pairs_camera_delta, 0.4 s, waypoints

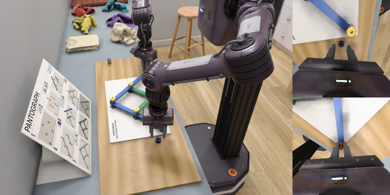R -1 -145 1264, 3 77 63, -83 -33 45, 14. L 46 144 942, 4 78 63, 100 0 -6, 37. Base. Camera 1541, -3 -77 -63

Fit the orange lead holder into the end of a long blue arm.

R: position x=+0 y=+0 z=+0 grip=-14 | L: position x=+2 y=+20 z=+16 | base forward=+0 left=+0 turn_left=+0.0
